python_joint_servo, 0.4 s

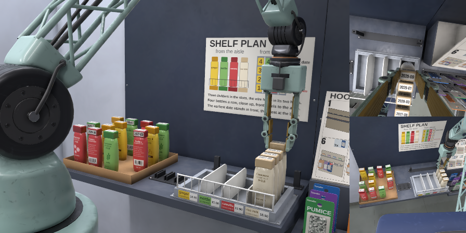R joints 18 38 101 0 42 -17, 773 -237 183, 0 0 -100, 0 -100 0, 48. Torso joints 160. Base. Camera -309 -500 453, 84 51 -18, 52 -86 2
arm.servo_j([0.309, 0.662, 1.756, -0.003, 0.725, -0.303])
arm.gripper.move(0.048)
torso.move(0.160)
base.move(0.000, 0.000, 0.000)

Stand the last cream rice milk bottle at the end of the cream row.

arm.servo_j([0.308, 0.679, 1.768, -0.005, 0.695, -0.301])
arm.gripper.move(0.063)
